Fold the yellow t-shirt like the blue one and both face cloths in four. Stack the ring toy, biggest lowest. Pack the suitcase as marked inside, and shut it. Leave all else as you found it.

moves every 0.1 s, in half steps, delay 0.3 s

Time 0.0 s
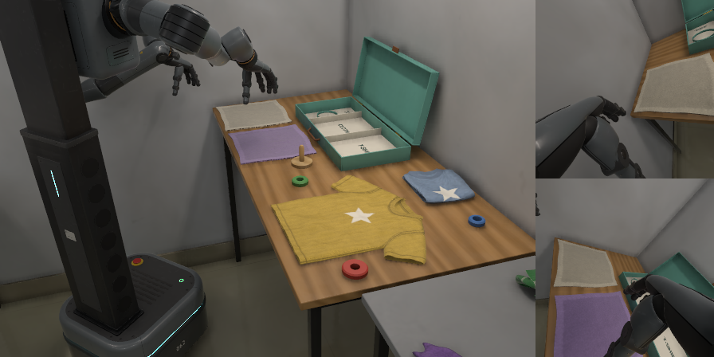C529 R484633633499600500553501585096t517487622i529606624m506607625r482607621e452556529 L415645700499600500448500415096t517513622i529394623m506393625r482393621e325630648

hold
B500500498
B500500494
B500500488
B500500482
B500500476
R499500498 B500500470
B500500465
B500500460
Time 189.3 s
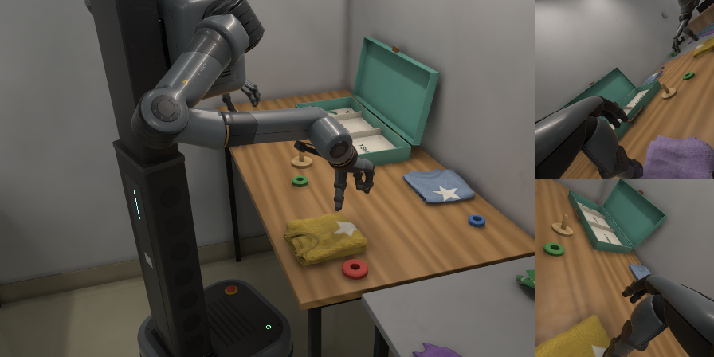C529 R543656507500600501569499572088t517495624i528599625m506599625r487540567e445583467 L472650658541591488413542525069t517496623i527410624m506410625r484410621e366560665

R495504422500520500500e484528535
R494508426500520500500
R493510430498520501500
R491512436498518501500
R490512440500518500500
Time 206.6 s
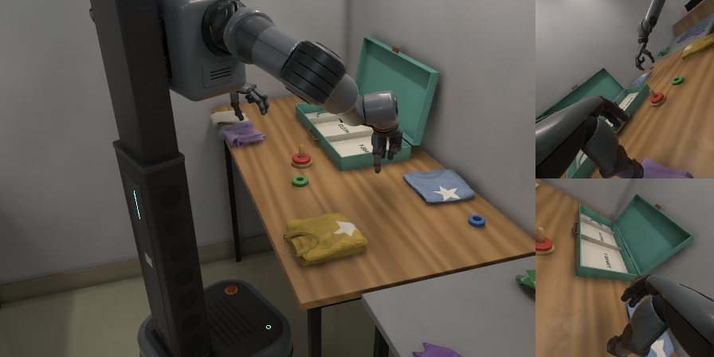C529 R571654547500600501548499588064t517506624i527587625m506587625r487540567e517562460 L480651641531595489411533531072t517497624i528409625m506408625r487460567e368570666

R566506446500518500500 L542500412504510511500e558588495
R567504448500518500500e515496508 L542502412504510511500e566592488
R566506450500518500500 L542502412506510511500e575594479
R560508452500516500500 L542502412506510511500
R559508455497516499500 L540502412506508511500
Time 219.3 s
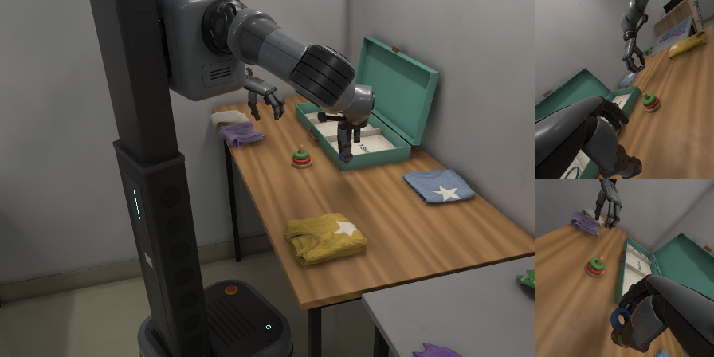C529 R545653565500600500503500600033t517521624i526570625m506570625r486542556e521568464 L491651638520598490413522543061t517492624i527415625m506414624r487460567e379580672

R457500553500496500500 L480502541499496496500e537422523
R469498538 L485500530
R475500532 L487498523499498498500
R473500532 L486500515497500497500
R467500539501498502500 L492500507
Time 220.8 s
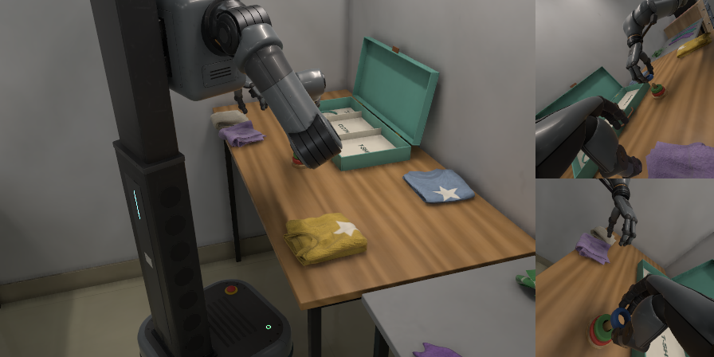C529 R517653599500600500493500600033t517521624i526570625m506570625r486542556e520607486 L481650655528595487413531538061t517492624i527415625m506414624r487460567e385549680

R498514501
R498516501
R500518500
R500518500
R500516500
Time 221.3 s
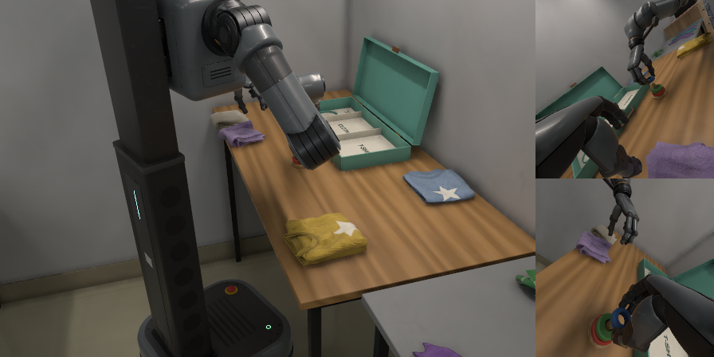C529 R517656599500600500493500600033t517521624i526570625m506570625r486542556e519608486 L481650655528595487413531538061t517492624i527415625m506414624r487460567e385549680

R500514500
R500512500
hold
hold
hold
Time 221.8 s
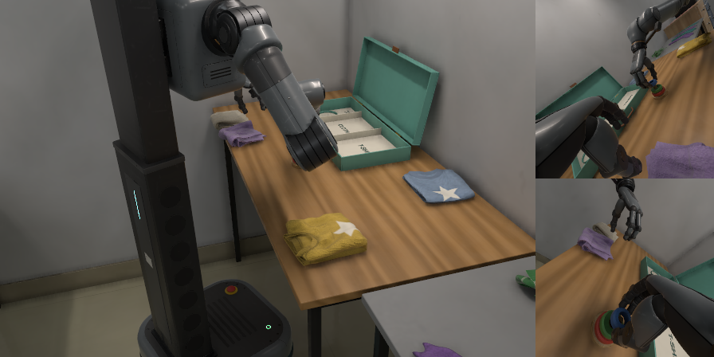C529 R517660599500600500493500600033t517521624i526570625m506570625r486542556e518609486 L481650655528595487413531538061t517492624i527415625m506414624r487460567e385549680

R500506500
R500514500
R500518500
R500516500
hold
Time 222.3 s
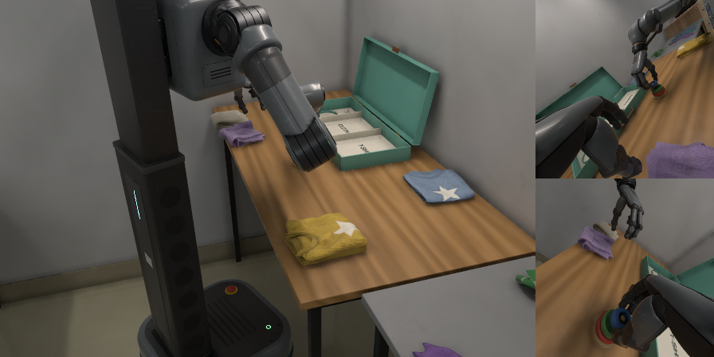C529 R517662599500600500493500600033t517521624i526570625m506570625r486542556e518609486 L481650655528595487413531538061t517492624i527415625m506414624r487460567e385549680

hold
Rt502509499i500495499m500496499
Rt501503500i500498500m500499500
Rt500499500i500501500m500501500
Rt500499500
Rt500498500i500502500m500502500
Rt500498500i500503500m500503500
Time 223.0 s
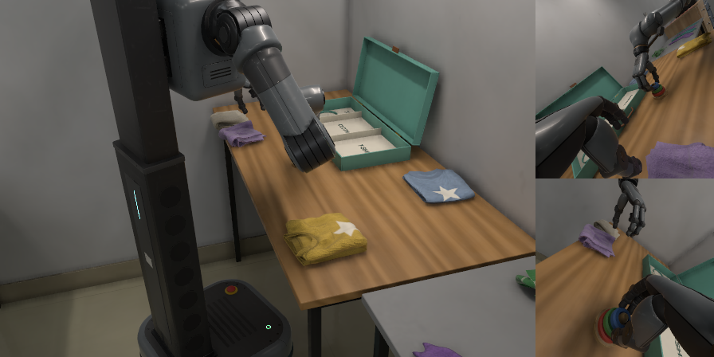C529 R517664599500600500493500600034t517519624i526570625m506570625r486542556e517610486 L481650655528595487413531538061t517492624i527415625m506414624r487460567e385549680

Rt500495500i501507500m500507500r500499502
Rt500494500i501509500m500509500r500499505
Rt500496500r500500506
Rr500499506
Rr500499505
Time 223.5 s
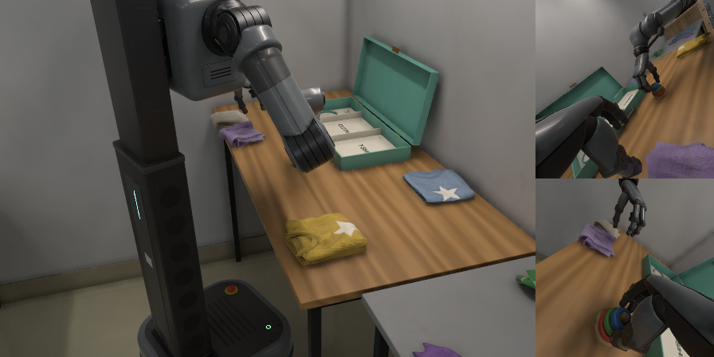C529 R517665599500600500493500600044t517515624i526576625m506576625r487542557e517610486 L481650655528595487413531538061t517492624i527415625m506414624r487460567e385549680

Rr500499504
hold
hold
hold
hold
R498476501t500495500i501506500m500506500 Lt500506500i501494500m500494500
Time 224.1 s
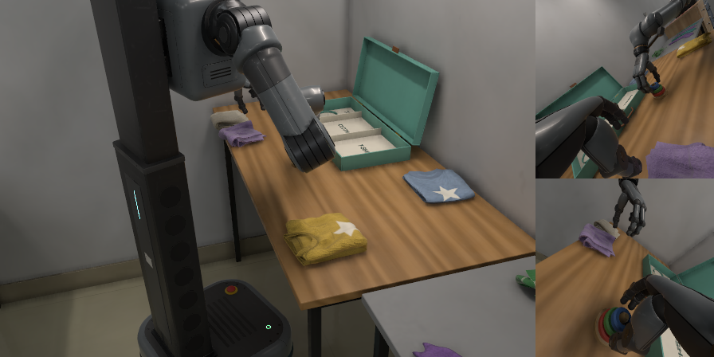C529 R517665599500600500493500600052t517512624i527581625m506581625r487540566e517610486 L481650655528595487413531538061t517492624i527415625m506414624r487460567e385549680

R498454501t500490500i501511500m500510500 Lt500511500i501488500m500489500
R499454498500498500500i501509500m500509500 Lt500512500i501488500m500489500
R503468497 Lm500493500
R513482489500498500500 Lt500503500
R526490478500496500500
R540494463500494500500
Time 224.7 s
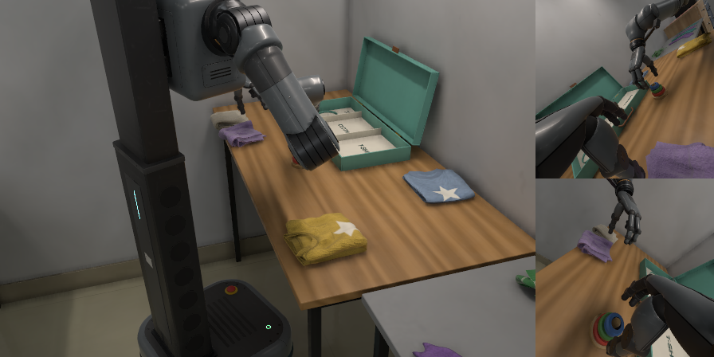C529 R517657599500600500492500600070t517504624i528590625m506590625r487540566e519608486 L481650655528595487413531538084t517503624i528403625m506404625r487460567e385549680

R553496450
R563496436500496500500
R568498426500494500500e516408448
R565498419500494500500e513394451
R558498415498494501500e510390461
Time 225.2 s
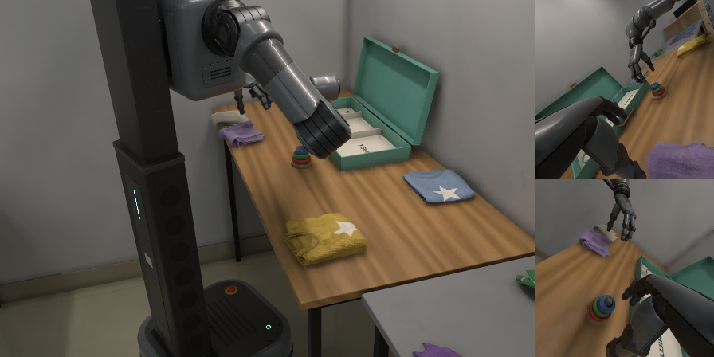C529 R527654590500600500489500599072t517502624i528591625m506591625r487540566e523598479 L481651655528595487413531538087t517505624i528402625m506402625r487460567e385549680

R543500414498494501500e506384468
R526500415500494500500
R517500412500494500500
R513502409498496501500
R509502427498496501500 L506500494503500501500
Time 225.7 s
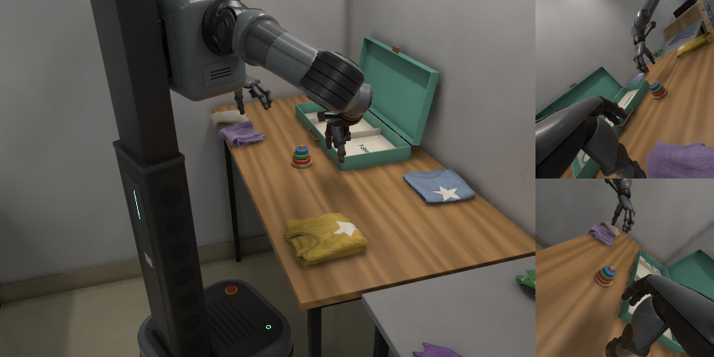C529 R542654567500600501483499599072t517502624i528591625m506591625r487540566e526569467 L481651655528595487413531538087t517505624i528402625m506402625r487460567e385549680

R505500447 L512500485
R504500454498498501500 L514502474501504504500
R502500455498498501500 L515500476
R502500444498496501500 L519498468501502504500e463572479
R500500426499494503500 L529498454503502508500e456612464
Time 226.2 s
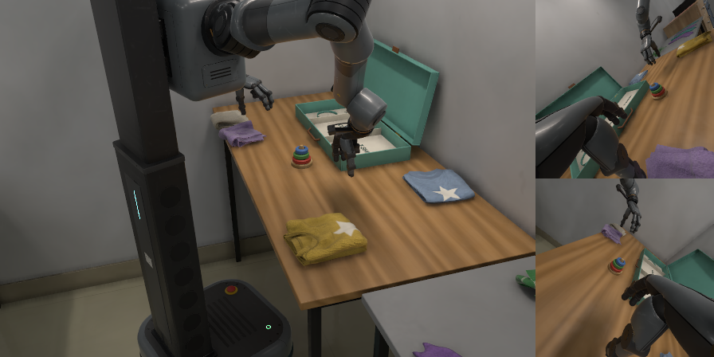C529 R544654548500600501480500598072t517502624i528591625m506591625r487540566e529539472 L482651653527595488413530539087t517505624i528402625m506402625r487460567e385551680

R496498421501494502500e489470506 L538498449505500509500
R495498430500496500500e479484488 L541498448506502506500
R495500434500496500500e474492479 L544500443504504507500
R486502433499494503500e472494480 L550502430505504509500
R477504432499494503500e471494482 L554504423506504511500
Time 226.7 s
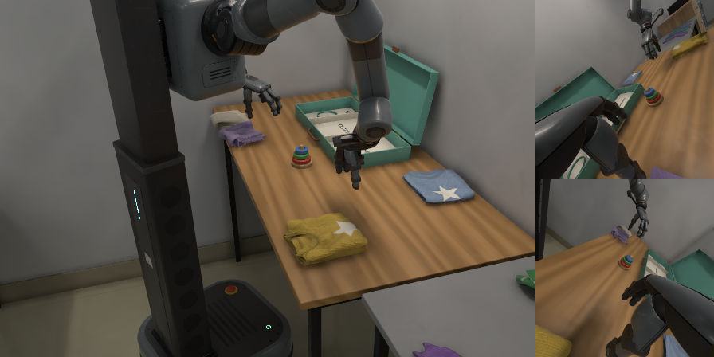C529 R544654530501600500476500597072t517502624i528591625m506591625r487540566e530528477 L489651642521597490412524542087t517505624i528402625m506402625r487460567e378573674

R469506433e469494483 L555504420506506511500
R463506434498496501500e472494486 L555504420506506511500
R458506438498494501500e473492488 L556504422506506511500
R457506443e475494487 L551506428506506511500
R457506449501496502500e475496487 L547508433505504509500
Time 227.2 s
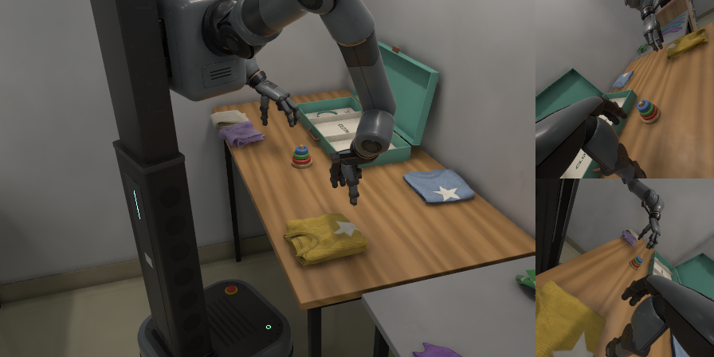C529 R539655513500600501472500596072t517502624i528591625m506591625r487540566e522526472 L503652623512599494412513547087t517505624i528402625m506402625r487460567e390601667

R459506453500496500500e475498489 L543508439504504507500
R461506458498496501500e475498489 L537508447504504507500
R465504465e478498491 L529506456504504505500
R476502481 L517502475
L506500492
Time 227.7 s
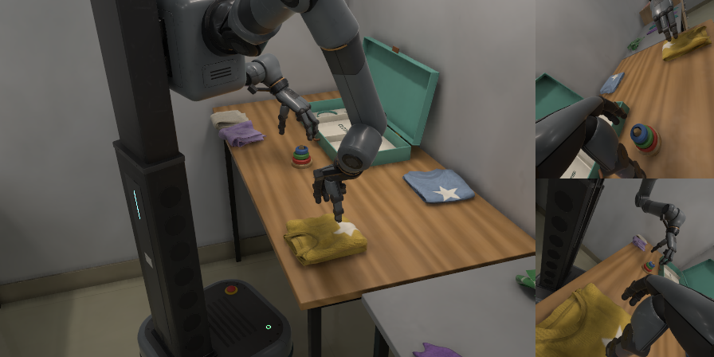C529 R527656498501600500468500595072t517502624i528591625m506591625r487540566e513525468 L516654603501600499414502551087t517505624i528402625m506402625r487460567e417617658

L500500500500500500500
hold
R500500500
hold
Rt500498500i500503500m500501500r500500501
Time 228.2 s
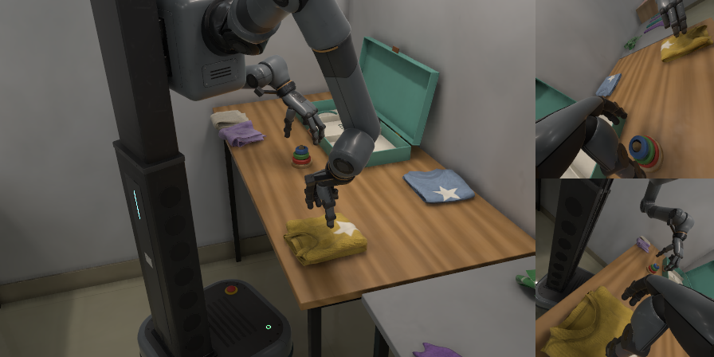C529 R524656495500600500468500595072t517502624i528591625m506591625r487540566e511524467 L519655600500600500414500552087t517505624i528402625m506402625r487460567e421619656

Rt500494500i501508500m500505500r500499513
Rt500489499i501509500m500510500r500513540
Rt500488498i501508500m500513500r497542552
Rt500491498i501507499m500511500r495566537
Rr496549514
Ri500503499r498527500
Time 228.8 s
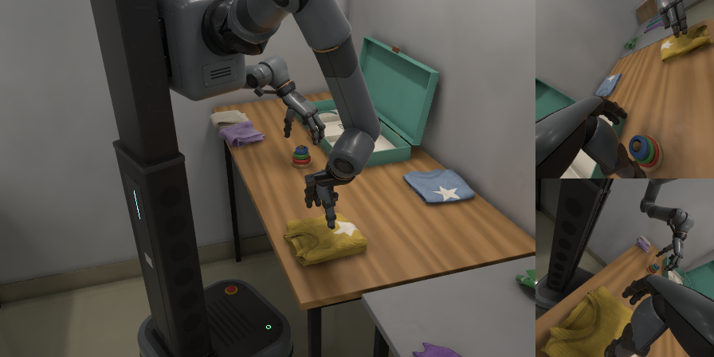C529 R524657495500600500468500595085t517496624i528599625m506596625r487539584e511524467 L519655600500600500414500552087t517505624i528402625m506402625r487460567e421619656

Rr499510498
hold
hold
hold
hold
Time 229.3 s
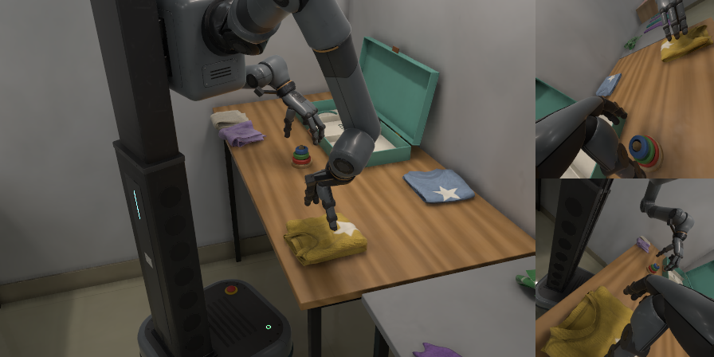C529 R524657495500600500468500595096t516487622i529606624m506607625r482605622e511524467 L519655600500600500414500552087t517505624i528402625m506402625r487460567e421619656

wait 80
Rt500503501i500499500m500499500r500499500 L500502500
R501508497t500509502i500495502m500495500r501494500 L498512501
R501516497500502500500 L498524501
R503522497i499493501m500496500r500495500 L499534503
R503526497500502500500m500495500r500496500e516522497 L501538502
R501528497500504500500e513526495 L500542500
R499528498t500507501i500499500m500499500r500498500e511526494 L499544498
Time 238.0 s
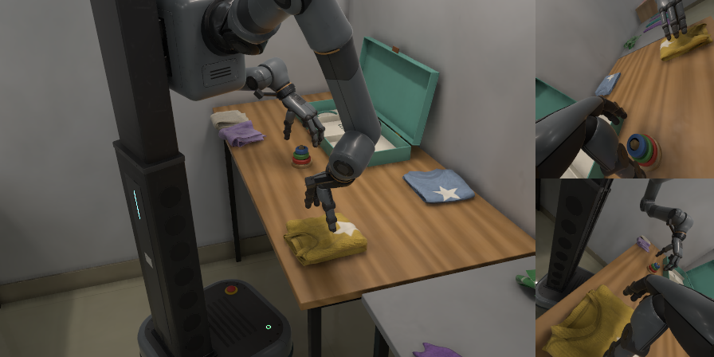C529 R524658495500600500468500595092t516494623i529603625m506603625r482602621e513526467 L518658600500600500414500552087t517505624i528402625m506402625r487460567e421619656

R500528500500502500500t501500500i500500499m500499500e509524495 L498544501
R501526502t500499500m500499500e512522498 L500540500
R500524500i500501500e510520499 L500534500
R500518500t500498500e508518499 L500528500
R500510500e504510499 L500516500
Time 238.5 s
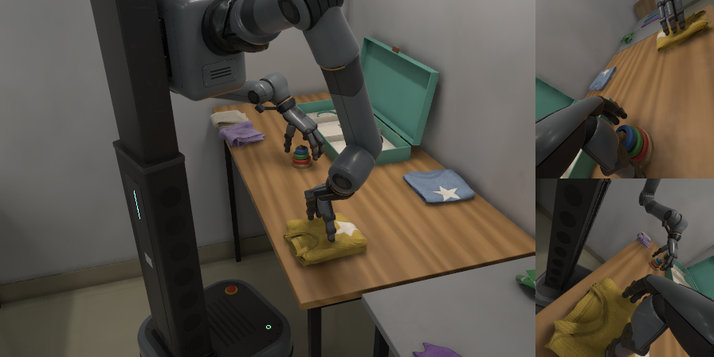C529 R524666494500600500471500596083t517498624i528597625m506599625r483598621e517534466 L518670600500600500414500552087t517505624i528402625m506402625r487460567e419621653

L500504500
hold
Rt500503501i500498501m500499500r500495500
Rt500509501i500495501m500497500
Rt500514501i499492501m500496500
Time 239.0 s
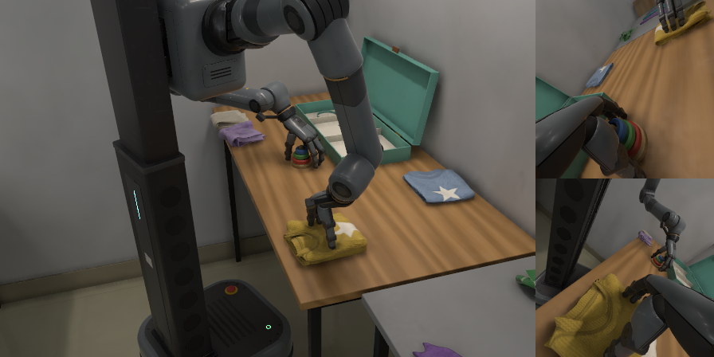C529 R524670494500600500471500596086t517496624i528598625m506598625r483598621e518536466 L519675600500600500414500552087t517505624i528402625m506402625r487460567e419621652

Rt500516501i499492501m500496500r500498500
Rt500509500i500495500m500496500r500497500
Rt500501500r500496500
Rt500496499i500501499r500496500
Rt500494499r500497500
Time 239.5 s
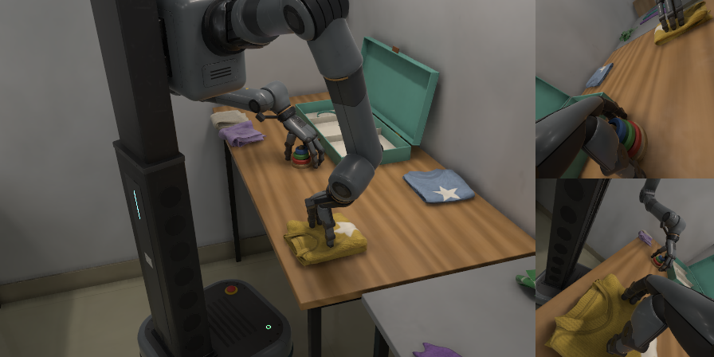C529 R524670494500600500471500596067t517509625i527590626m506594625r483593621e518536466 L518675600500600500414500552087t517505624i528402625m506402625r487460567e418621652

Rt500495499r500497500
Rm500499500r500497500
hold
Rt500498500
hold
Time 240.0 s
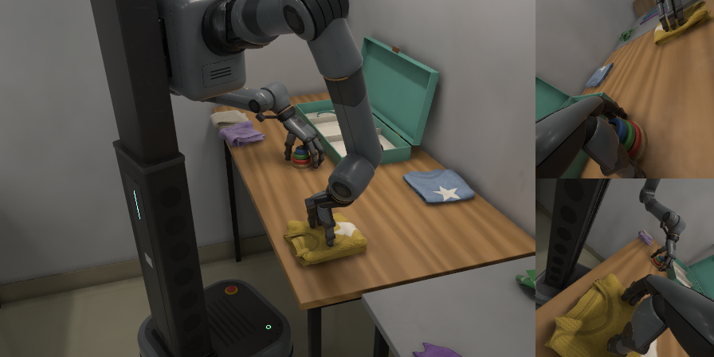C529 R524670494500600500471500596067t517507624i527589625m506592625r484588621e518536466 L518675600500600500414500552087t517505624i528402625m506402625r487460567e418621652

Rr500499500
Rt500499500
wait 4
Ri500501500e488502496 L500498500e501506502
Re474506492 Le502516506
Rt500499500e465508491 Le503524508
Re461508492 Le503526508
Re464508493 L500500500e502526506
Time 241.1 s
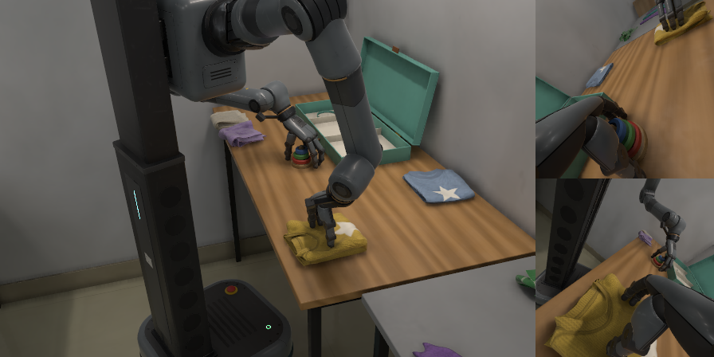C529 R524670494500600500471500596070t517504624i527590625m506591625r484585621e518536466 L518675600500600500414500552087t517505624i528402625m506402625r487460567e418621652

R500500500e473508496 Le502522506
Re485506499
hold
hold
hold
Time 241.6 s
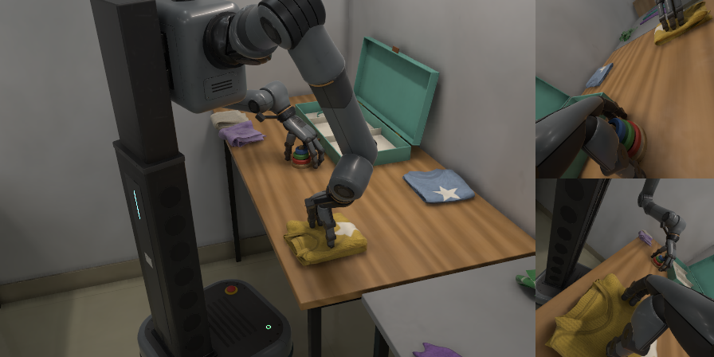C529 R524670494500600500470500596071t516503624i528590625m506591625r484585621e508539464 L518675600500600500414500552087t517505624i528402625m506402625r487460567e419629654

Rt500499500i500501500m500501500r500502500
Rt500496500i500504500m500504500r499507501
Rt500493500i501507500m500506500r499511500
Rt500493500m500506500r499510500
hold
Ri500501499
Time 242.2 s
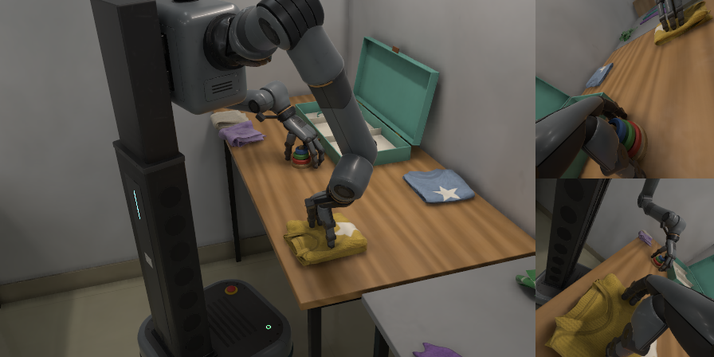C529 R524670494500600500471500596076t516501624i528593625m506593625r484590621e508539464 L518675600500600500414500552087t517505624i528402625m506402625r487460567e419628654

Rt501502500m500499500r500498500
R500502500t501510502i500496501m500496500r500495500
R500504500t501519502i499490502m500493500
R500506500r500497500
Rt500506500i500496500m500498500r500498500
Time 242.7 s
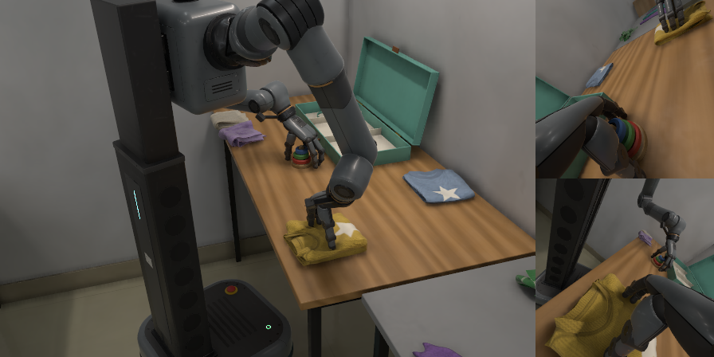C529 R524670494500600500470500596084t517497624i528597625m506597625r483596621e508539464 L518675600500600500414500552087t517505624i528402625m506402625r487460567e419629654

Rt500496499i500501499r500498500
Rt500492499i500504499r500497500
Rt500492499
Rt500494499r500498500
Rt500495499i500502500
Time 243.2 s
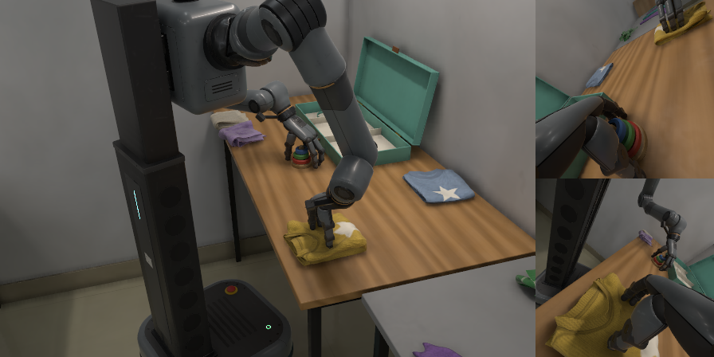C529 R524671494500600500470500596065t517509626i527590626m506592625r483591621e509539464 L518675600500600500414500552087t517505624i528402625m506402625r487460567e419629654

Rt500496499m500501500
R500502500i500502499
R500504500
R500506500t500499500
Rr500499500
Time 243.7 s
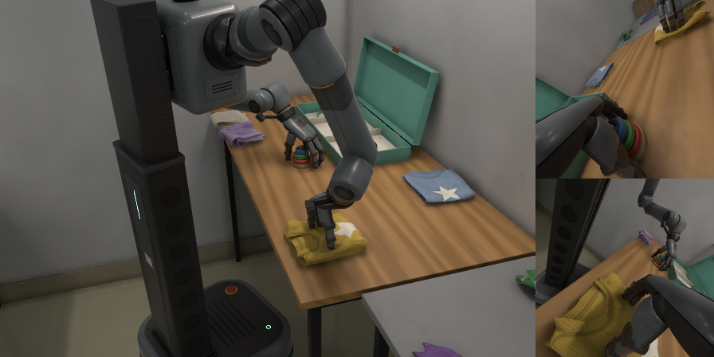C529 R524671494500600500471500596076t517501624i528593626m506592625r484589621e509539464 L518675600500600500414500552087t517505624i528402625m506402625r487460567e419629654

hold
hold
R500502500
R500506500
hold
hold
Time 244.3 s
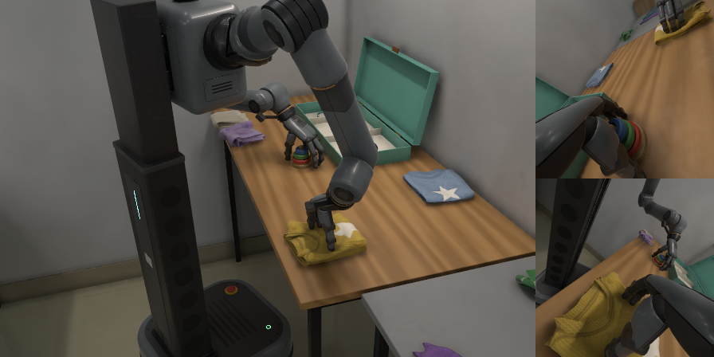C529 R524671494500600500471500596077t517500624i528594625m506593625r484589621e510540464 L518675600500600500414500552087t517505624i528402625m506402625r487460567e419629654

hold
R500504500
R500506500
hold
R500504500
hold
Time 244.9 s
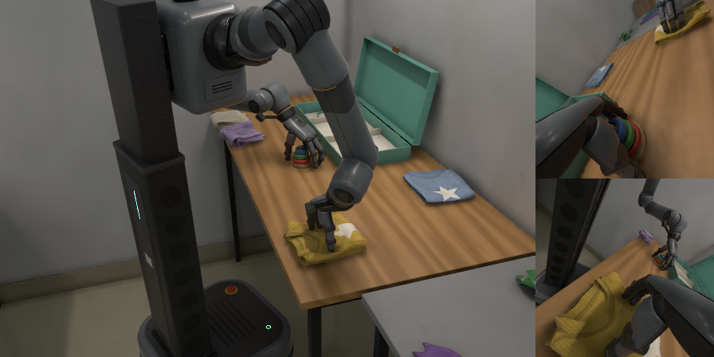C529 R524672494500600500470500596077t517500624i528594625m506593625r484589621e511540464 L518675600500600500414500552087t517505624i528402625m506402625r487460567e419629654

hold
Rt500503500i500499500m500499500
Rt500515500i499492501m500496500
Rt501530499i499484501m500491500r500499500
Rt502539494i498477499m500487499r500498500
Rt503533491i498477497m500486498r501494500 L500500500
Rt503529488i498475494m500480497r501489500
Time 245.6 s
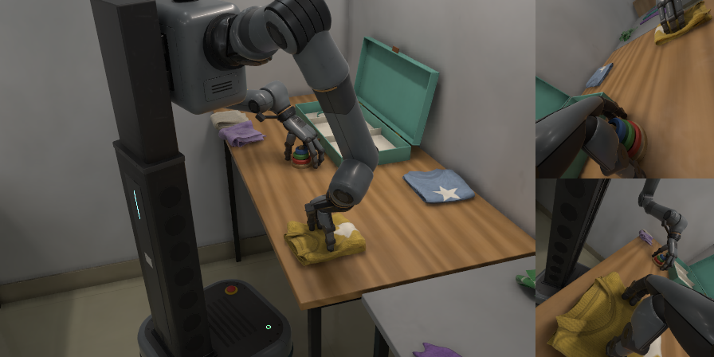C529 R524673494500600500471499596066t517508624i528590625m506591624r484588621e511541464 L518675600500600500414500552087t517505624i528402625m506402625r487460567e419629654

Rt502519491i498479494m500481497r501486500
Ri498481495m500485498r501485500
Rt502517493i498481495m500488498r501488500
Rt502519492i498481495m500488498r501491500
R501504497t502521490i498480494m500488497r501493500
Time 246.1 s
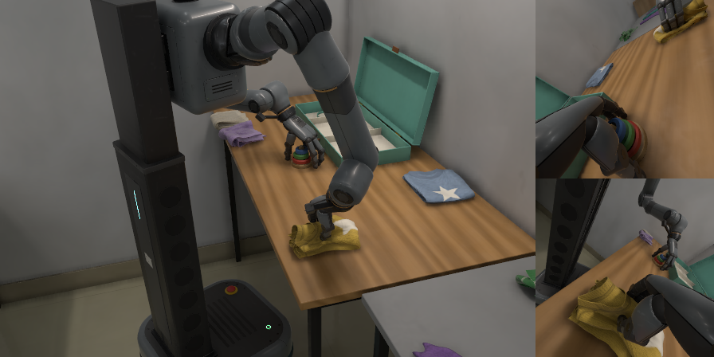C529 R524673494500600500471500596012t519541619i525568623m506569623r485575621e511541464 L518675600500600500414500552087t517505624i528402625m506402625r487460567e419629654

Rt502523489i498479493m500488496r501494500
Ri498479493m500488496
Rt502524489r500496499
Rt502525488i498478492m500487496r500496499
hold
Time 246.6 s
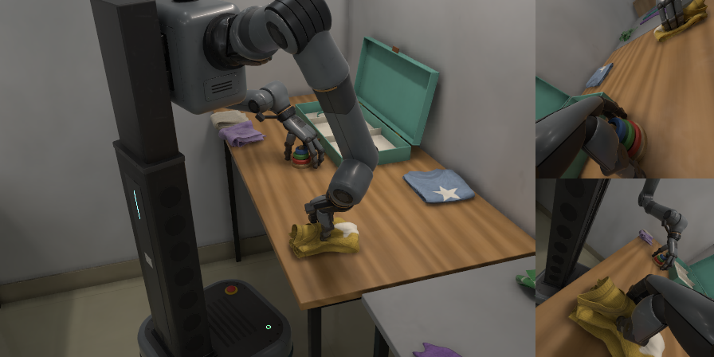C529 R524673494500600500471500596010t519539620i525566624m506565624r486563622e511541464 L518675600500600500414500552087t517505624i528402625m506402625r487460567e419628654

Rr500496499
Rt502526487i498477492m500487495
hold
hold
Rt502527487m500487495r500496500
Ri498477491
hold
Rm500486495
hold
hold
Rt502528486i498476491
hold
hold
Rr500496499
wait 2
Rt503529486
hold
Lt500496500i500505500m500505500
hold
Li500505500m500505500
Rm500486494 Lt500497500i500505500m500505500
Lt500497500i500505500m500505500
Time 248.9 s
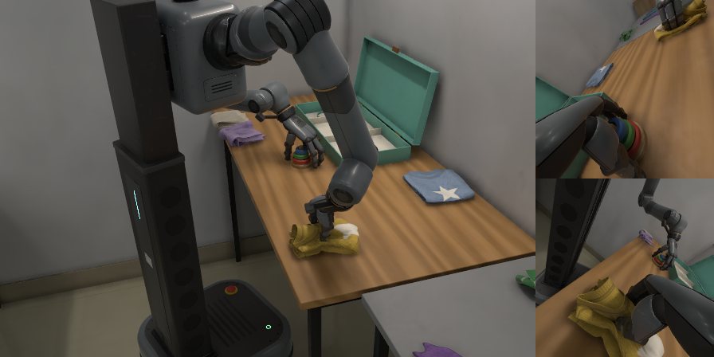C529 R524672495500600500471500596009t519538621i525565625m506563625r486559622e511541464 L518675600500600500414500552082t517503624i528405625m506404625r487460567e419628654

Lt500497500i500505500m500505500
Lt500497500i500505500m500505500
Lt500497500i500505500m500505500
Lt500497500i500505500m500505500
Lt500497500i500505500m500505500
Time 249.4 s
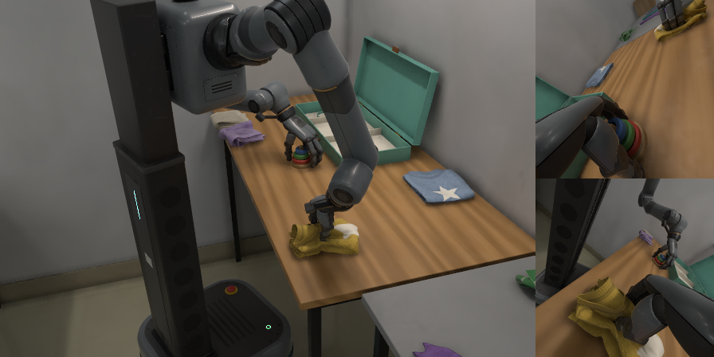C529 R524672495500600500471500596009t519538621i525565625m506563625r486559622e511541464 L518675600500600500414500552070t517498624i527412625m506411625r487460567e419628654

Lt500497500i500501500m500505500
Lt500502500i500499500m500505500
Lt500497500i500502500m500501500
Lt500488500i500506500m500504499r500500497
Lt501480499i499509499m500507498
Lt501481499i499509499m500508498r500500497
